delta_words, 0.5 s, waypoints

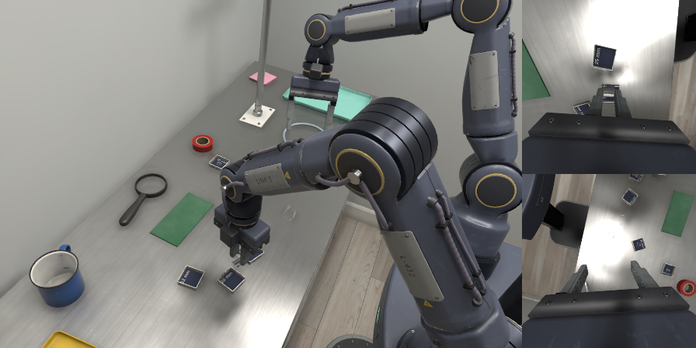R 160 576 805, -4 93 -36, -99 0 12, 80. L 11 714 520, 0 100 0, 74 0 -67, 19. Camera 780, 5 68 74, 100 -8 0

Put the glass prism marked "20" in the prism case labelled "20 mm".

R right 0 L left 12 down 25 near 23 ccw 3 close 3
